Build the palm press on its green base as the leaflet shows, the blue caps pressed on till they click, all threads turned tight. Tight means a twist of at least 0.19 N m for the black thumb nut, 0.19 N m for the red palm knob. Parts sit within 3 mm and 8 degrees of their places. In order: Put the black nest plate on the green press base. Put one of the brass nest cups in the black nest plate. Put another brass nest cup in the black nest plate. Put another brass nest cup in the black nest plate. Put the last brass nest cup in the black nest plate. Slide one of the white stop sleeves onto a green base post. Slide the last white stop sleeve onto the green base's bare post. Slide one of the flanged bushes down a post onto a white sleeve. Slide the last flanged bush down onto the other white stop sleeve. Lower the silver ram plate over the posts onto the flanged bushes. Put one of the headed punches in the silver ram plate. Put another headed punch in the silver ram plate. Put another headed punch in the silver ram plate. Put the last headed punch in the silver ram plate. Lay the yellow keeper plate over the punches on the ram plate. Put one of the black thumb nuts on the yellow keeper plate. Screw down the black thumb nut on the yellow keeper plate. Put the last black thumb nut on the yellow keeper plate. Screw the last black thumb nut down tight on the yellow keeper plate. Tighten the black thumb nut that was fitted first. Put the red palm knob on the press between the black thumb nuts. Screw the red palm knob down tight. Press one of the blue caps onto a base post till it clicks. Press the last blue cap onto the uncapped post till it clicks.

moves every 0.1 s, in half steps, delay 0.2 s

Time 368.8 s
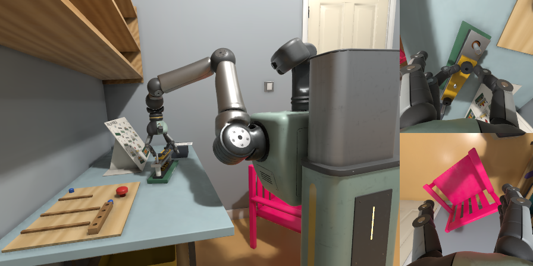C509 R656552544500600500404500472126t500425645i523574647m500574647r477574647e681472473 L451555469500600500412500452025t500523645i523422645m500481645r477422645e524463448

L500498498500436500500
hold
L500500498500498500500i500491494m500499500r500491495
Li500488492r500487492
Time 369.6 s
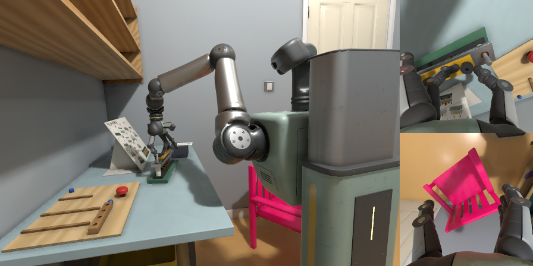C509 R656552544500600500404500472126t500425645i523574647m500574647r477574647e681472473 L451555469500600500445500416025t500522645i523400631m500480646r477400631e523461445

L500498498500508500500t500497499i500499500m500504499
L500500498500510500500t500491497i500505504m500513495r500502502
L500500498500512500500t500484494i500506505m500521491r500506505
L500498498500520502500t500484494i500509507m500521491r500508506
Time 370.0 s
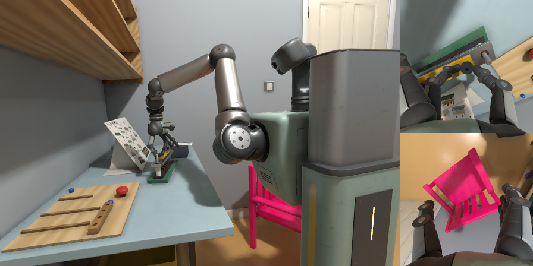C509 R656552544500600500404500472126t500425645i523574647m500574647r477574647e681472473 L451555469500600500441500420020t500521645i523397629m500483646r477398630e523461445

L500498498500530502500t500483494i500506504m500522491r500507506
L500498498500536500500t500484494i500503502r500506505e498502502
L500498498500538500500i500501501r500507504
L500498498500536500500m500522490
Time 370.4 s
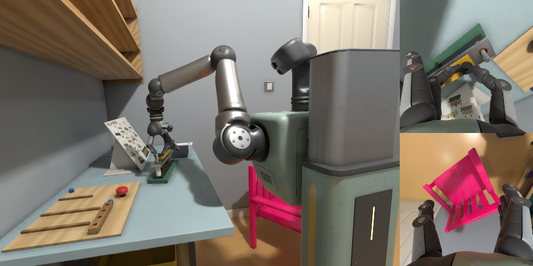C509 R656552544500600500404500472126t500425645i523574647m500574647r477574647e681472473 L451555468500600500426500433018t500519645i523412640m500484646r477406636e524462446

L500498498500536500500
L500498498500536500500
L500498498500536500500
L500498498500536500500
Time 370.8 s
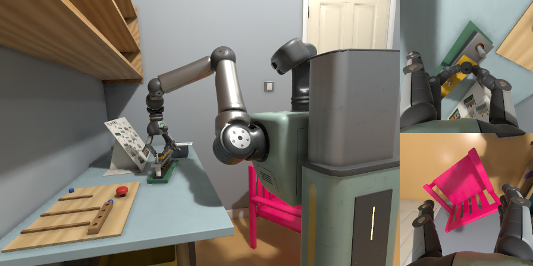C509 R656551544500600500404500472126t500425645i523574647m500574647r477574647e681472473 L451555468500600500410500456018t500519645i523411640m500483646r477416643e524463448

L500498498500536500500
L500498498500538500500
L500498498500538500500
L500498500500536500500
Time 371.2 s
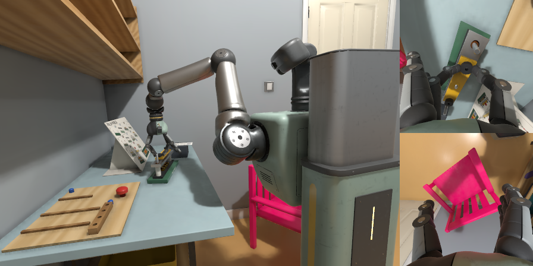C509 R656551544500600500404500472126t500425645i523574647m500574647r477574647e681472473 L451555468500600500401500483018t500519645i523411640m500483646r477417643e524464450

L500498498500536500500
L500498498500536500500
L500498498500536500500
L500498498500536500500
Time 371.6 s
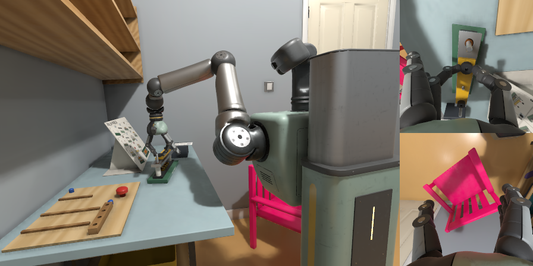C509 R656552544500600500404500472126t500425645i523574647m500574647r477574647e681472473 L451555468500600500401500511018t500519645i523411640m500483646r477417643e524466452

L500498498502536500500
L500498498502536502500e500502502
L502498498500536502500
L502498498500536500500
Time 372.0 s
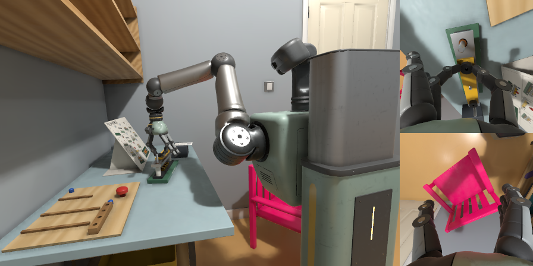C509 R656552544500600500404500472126t500425645i523574647m500574647r477574647e681472473 L451556468500600500407500537018t500519645i523411640m500483646r477417643e525467453

L500498498500536500500
L499498496500536500500
L500498498500536500500
L500498498500536500500
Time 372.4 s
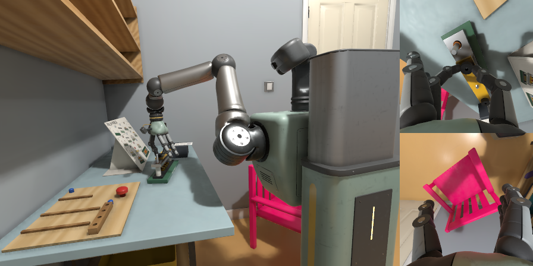C509 R656551544500600500404500472126t500425645i523574647m500574647r477574647e681472473 L451556468500600500421500561018t500519645i523411640m500483646r477417644e525468455

L500498498500536500500
L500498498500536500500
L500498498500536500500
L500498498500536500500
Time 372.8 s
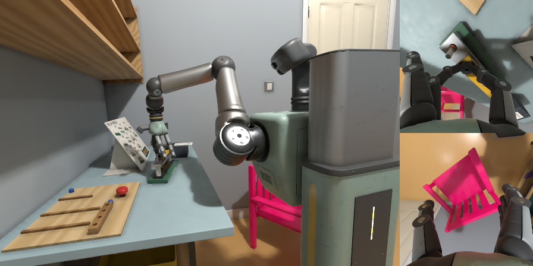C509 R656551544500600500404500472126t500425645i523574647m500574647r477574647e681472473 L451556468500600500441500580018t500519645i523411640m500483646r477417644e525470456

L500496498500534500500e500500502
L500498498500520500500
L501498496502508500500
hold
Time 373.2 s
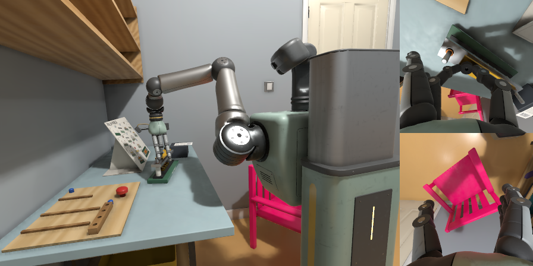C509 R656551544500600500404500472126t500425645i523574647m500574647r477574647e681472473 L451556468500600500460500592018t500519645i523411640m500483646r477417644e525470457

hold
L500498498
hold
hold
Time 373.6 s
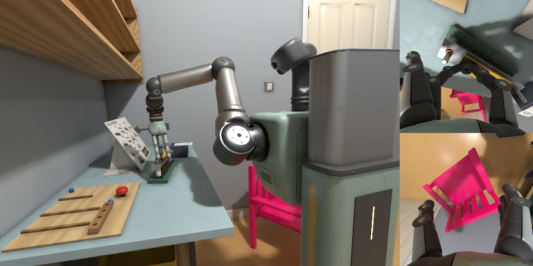C509 R656552544500600500404500472126t500425645i523574647m500574647r477574647e681472473 L451556468500600500461500592018t500519645i523411640m500483646r477417644e525470457

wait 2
L500498498500498502500t500492498m500512496r500497498
L500500498500496502500t500501500m500501500r500499500
L500498498500494500500m500499500
L500500498500486498500
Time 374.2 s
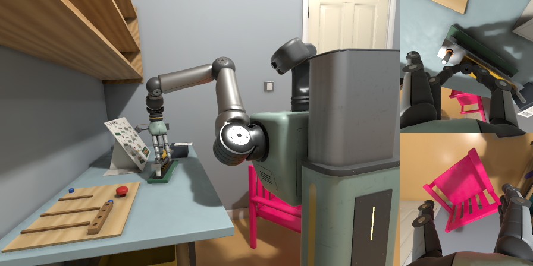C509 R656551544500600500404500472126t500425645i523574647m500574647r477574647e681472473 L451556468499600500459499591020t500520645i523411640m500483646r477417644e525470457

L500500498500456500500t500500499m500499500
L500500498500426500500t500501500i500499499m500499500
L502498498500410500500t500502500i500498498m500497500r500497498
L502498498500406500500t500502500e498484480
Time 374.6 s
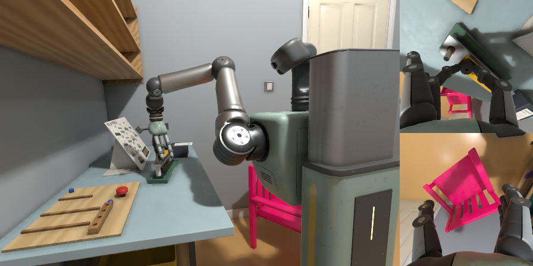C509 R656552544500600500404500472126t500425645i523574647m500574647r477574647e681472473 L451556468500600500433500574023t500522645i523411640m500481646r477416643e525469456

L500500498500408500500
L500500498502408500500
L500500498502408500500i500492494r500492495
L500498498500408500500i500492495r500488492
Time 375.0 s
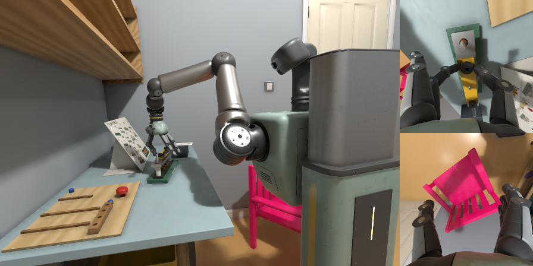C509 R656552544500600500404500472126t500425645i523574647m500574647r477574647e681472473 L451556468500600500400500504027t500524645i523413641m500479646r477413641e525466452

L500500498500406500500i500486490e493484479
L498500498500408500500
L498498498500408500500i500494495r500496497
L500498498500416500500i500495495r500496497
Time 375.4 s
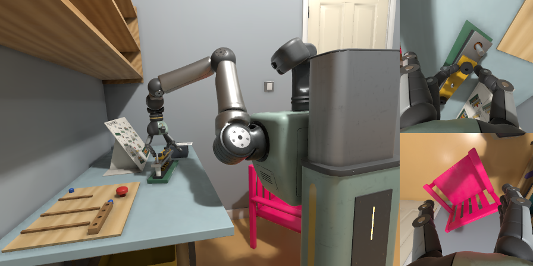C509 R656551544500600500404500472126t500425645i523574647m500574647r477574647e681472473 L451556469500600500417500445028t500524645i523403634m500478646r477404635e524462447

L500500500500446500500r500496497
Lr500496496
L500498498500498500500
Lr500497497
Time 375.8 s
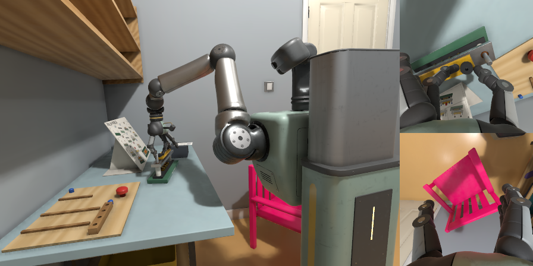C509 R656552544500600500404500472126t500425645i523574647m500574647r477574647e681472473 L451556469500600500446500416028t500524645i523399630m500478646r477401632e523461445

Lt500499500m500501500
L500500498502502500500t500495500m500505500
L500500498502504500500
L500500498500506500500m500505500
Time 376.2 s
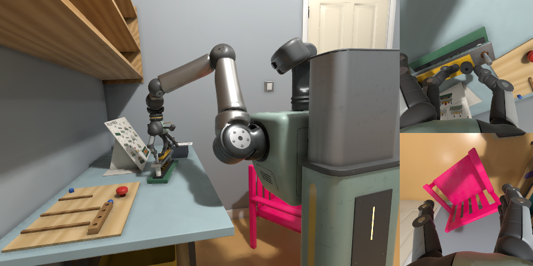C509 R656552544500600500404500472126t500425645i523574647m500574647r477574647e681472473 L451555469500600500445500416026t500523645i523398629m500479646r477398629e523461445

L500498498500508500500t500497499i500500501m500505498
L500498498500510500500t500492496i500502502m500514494r500504504
L500500498500512500500t500486494i500506505m500522490r500506505
L500500498500520500500t500485494i500506505m500523490
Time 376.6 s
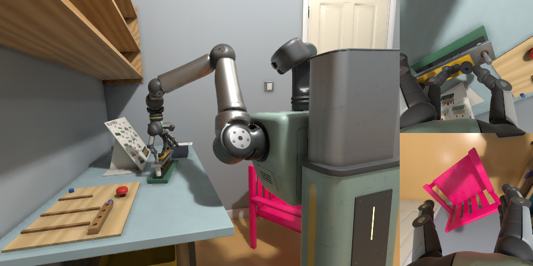C509 R656552544500600500404500472126t500425645i523574647m500574647r477574647e681472473 L451555469500600500441500420022t500521645i523398629m500482646r477398630e523461445

L500498498500532500500t500484494i500506505r500506505
L500498498500536500500i500506505r500506505
L500498498500536500500i500507505r500507505
L500498498500538500500i500507505
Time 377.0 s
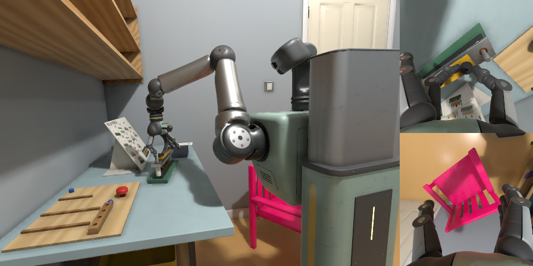C509 R656552544500600500404500472126t500425645i523574647m500574647r477574647e681472473 L451556469500600500426500433019t500520644i523405635m500483646r477405635e524462447

L500498498500536500500i500507504
L500498498500536500500i500507504r500505503
L500498498500538500500i500507504r500506503e500502502
L501498496500536500500i500507504r500506503
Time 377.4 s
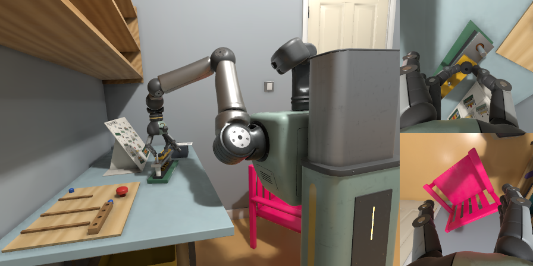C509 R656551544500600500404500472126t500425645i523574647m500574647r477574647e681472473 L451556469500600500410500456019t500519644i523413641m500483646r477411640e524463449

L501498496500536500500
L500498498500538500500i500504502r500505502
L500498498500536500500
L500498498500536500500r500505502
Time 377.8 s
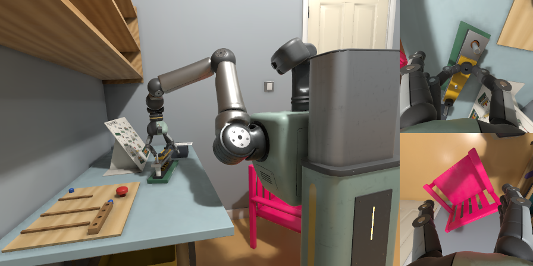C509 R656551544500600500404500472126t500425645i523574647m500574647r477574647e681472473 L451556469500600500401500483018t500519644i523419644m500483646r477418643e524464450

L500498498500536500500
L500498498500526500500i500502500
L500498498500518500500
L500498498500514500500
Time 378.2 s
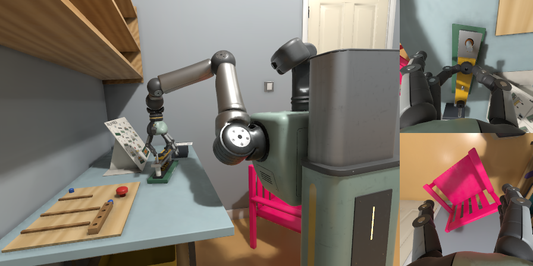C509 R656551544500600500404500472126t500425645i523574647m500574647r477574647e681472473 L451556469500600500400500507018t500519644i523421645m500483646r477422645e524465451

L500498498500512500500
L500498498500512500500
L499498496502514500500
L499498496502514500500
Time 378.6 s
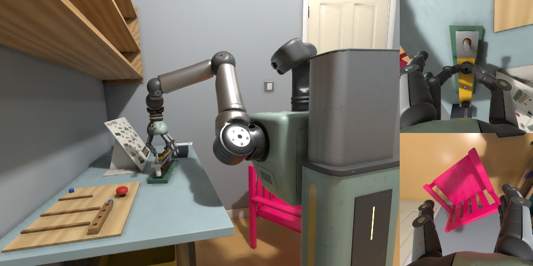C509 R656551544500600500404500472126t500425645i523574647m500574647r477574647e681472473 L451556469500600500401500516018t500519644i523423645m500483646r477422645e524466452

L500498498500512500500
L500498498500512500500
L500498498500514500500
L500498498500514502500
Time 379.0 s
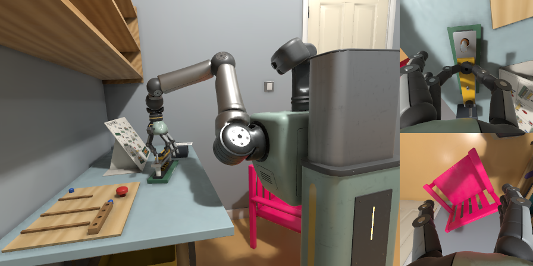C509 R656552544500600500404500472126t500425645i523574647m500574647r477574647e681472473 L451556469500600500403500525018t500519644i523423645m500483646r477422645e524466452

L500498498500514502500
L500498498500514500500
L500498498500514500500
L500498498500514500500
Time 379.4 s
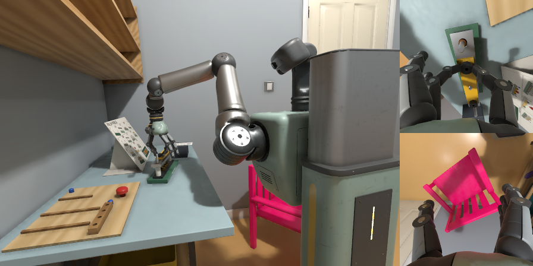C509 R656552544500600500404500472126t500425645i523574647m500574647r477574647e681472473 L451556469500600500406500534018t500519644i523423645m500483646r477422645e525467453

L500498498500512500500
L500498498500512500500
L500498498500514500500
L500500498500498500500
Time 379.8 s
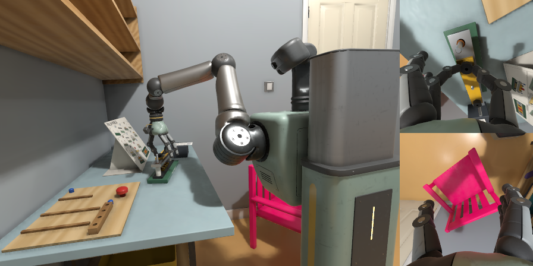C509 R656551544500600500404500472126t500425645i523574647m500574647r477574647e681472473 L451556469500600500409500542018t500519644i523423645m500483646r477422645e525467454

hold
hold
hold
hold
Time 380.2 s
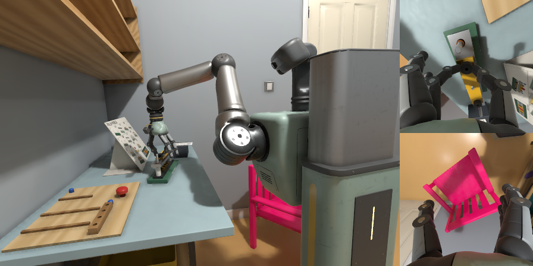C509 R656552544500600500404500472126t500425645i523574647m500574647r477574647e681472473 L451556469500600500409500541018t500519644i523423645m500483646r477422645e525467454

L500498498500498500500t500490496m500516494
Lt500497499m500505499
Lt500501500m500499500
hold
Lt500501500m500499500
Lt500501500
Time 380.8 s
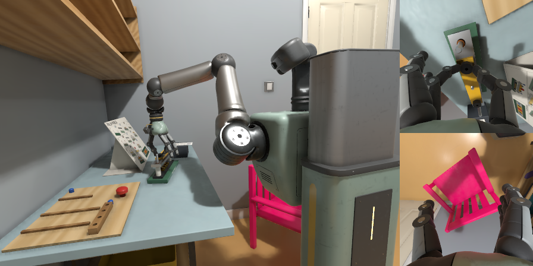C509 R656552544500600500404500472126t500425645i523574647m500574647r477574647e681472473 L451556469500600500408500539021t500521644i523423645m500482646r477422645e525467454

Lt500504500i500497499m500496500r500497499
Lt500505500m500495500
Lt500504500
Lt500501500i500488494m500499500r500488493
L500490498i500486492m500499500r500485491
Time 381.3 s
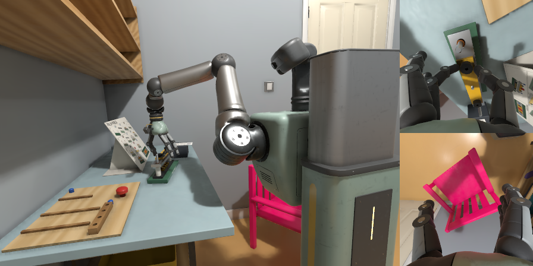C509 R656552544500600500404500472126t500425645i523574647m500574647r477574647e681472473 L451556469500600500408500540030t500525645i523420644m500477646r477420644e525467454

L500482500t500500501i500486492r500484490
L500478508i500488491r500487491
L500478520i500491492r500491493
L502474538i500495496
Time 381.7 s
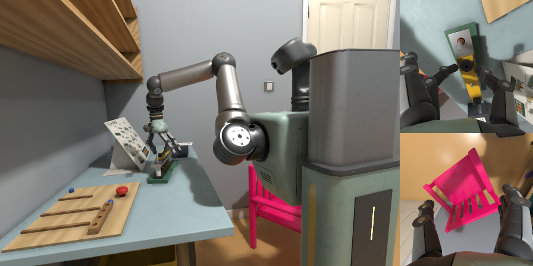C509 R656551544500600500404500472126t500425645i523574647m500574647r477574647e681472473 L451552470500600500408500540031t500525645i523404635m500476646r477403634e525466453

L503472554i500493494
L504474569r500498498
L506482576t500500499i500496497
L505490579
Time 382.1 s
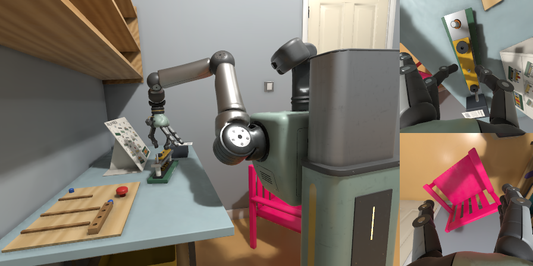C509 R656552544500600500404500472126t500425645i523574647m500574647r477574647e681472473 L452547481500600499408500540032t500526645i523398630m500476646r477399631e523465451

L504498569
L503506554
L503510542
L502516528
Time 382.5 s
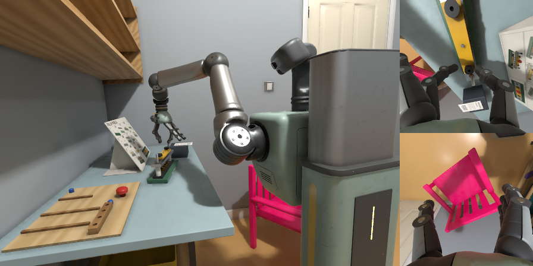C509 R656552544500600500404500472126t500425645i523574647m500574647r477574647e681472473 L453546497500600499408500540032t500525645i523397629m500476646r477399631e517467453

L501520516502500500500
L499524506
L500528500
L500526498
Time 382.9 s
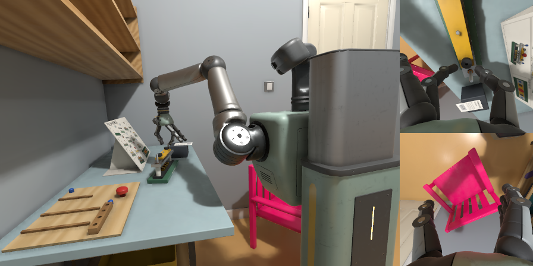C509 R656552544500600500404500472126t500425645i523574647m500574647r477574647e681472473 L453551501500600500408500540032t500525645i523397629m500476646r477399631e515469455

L500518498
hold
L499502496
hold
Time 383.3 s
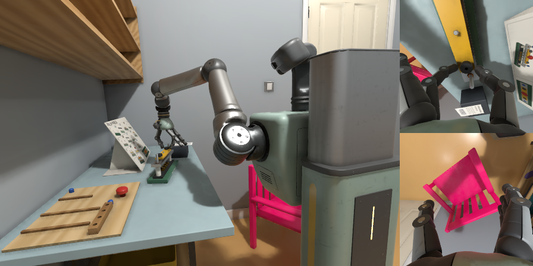C509 R656552544500600500404500472126t500425645i523574647m500574647r477574647e681472473 L453555501500600500408500540032t500525645i523397629m500476646r477399631e516471458

hold
L500500500500496500500t500499500m500501500r500498498
L500500500500484500500m500503500
L500498498500456500500t500494498i500503503m500510497r500500499
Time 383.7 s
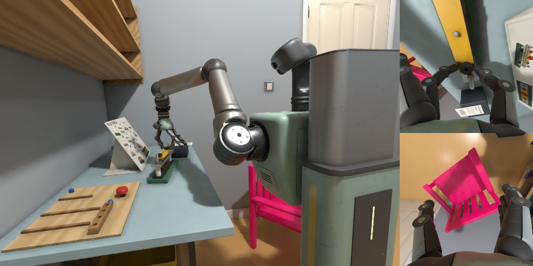C509 R656552544500600500404500472126t500425645i523574647m500574647r477574647e681472473 L453555501500600500408500538032t500525645i523397629m500476646r477399631e516471458

L499498496500426500500t500501500i500501500m500501500r500498498e490484480
L500498498500412500500t500495499i500502502m500507498r500498498
L500498498502412500500t500501501i500499499m500497501r500496496e491490488
L500500498500412500500i500496497m500497501
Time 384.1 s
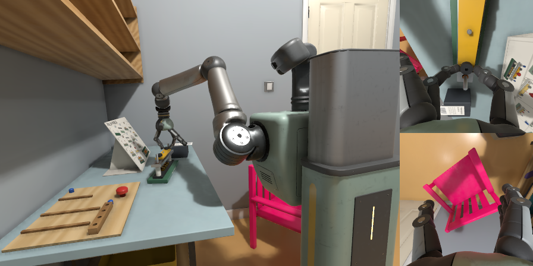C509 R656552544500600500404500472126t500425645i523574647m500574647r477574647e681472473 L453555501500600500400500491025t500523644i523400631m500480646r477401633e515468454

L498500498500410500500i500497497m500495502e496502501
L500498498500410500500m500498501
L500498500500416500500
L500498498500450500500r500496496
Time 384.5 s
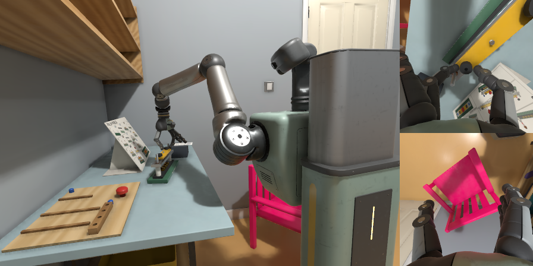C509 R656552544500600500404500472126t500425645i523574647m500574647r477574647e681472473 L453555502500600500428500430029t500523645i523398629m500477647r477402633e514467452

L499500496500484500500
L500500498
hold
Lt500499500m500503499r500495496
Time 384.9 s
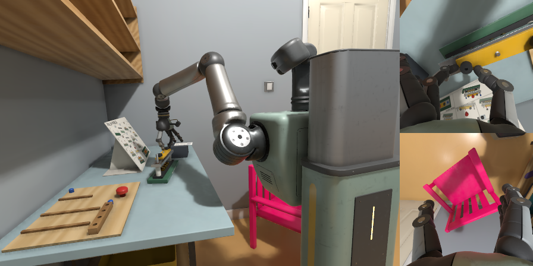C509 R656552544500600500404500472126t500425645i523574647m500574647r477574647e681472473 L453555502500600500446500416029t500523645i523397629m500477647r477402633e514466451

L500498498502502500500t500500501m500502499
L500498498502504500500t500494499i500502502m500510497r500497497
L499500496500506500500t500499500i500500501m500501500r500497497
L499500496500516500500t500498499m500501500
L500498498500552500500t500493498i500503502m500509497r500499499
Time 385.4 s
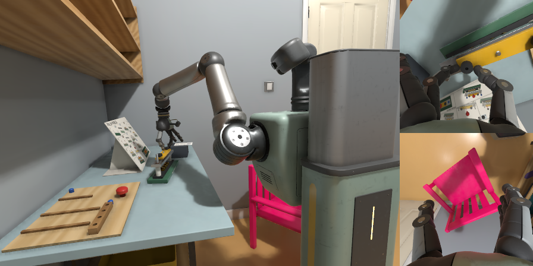C509 R656551544500600500404500472126t500425645i523574647m500574647r477574647e681472473 L453555502500600500444500417023t500522645i523398629m500482646r477400632e514466451

L500498498500590500500t500487496i500505505m500519493r500502501
L502500498500606500500t500486495i500507506m500522491r500505504
L501500496500610500500t500487495i500506505r500506504
L499498496500610500500t500488496i500506505m500518493r500504503
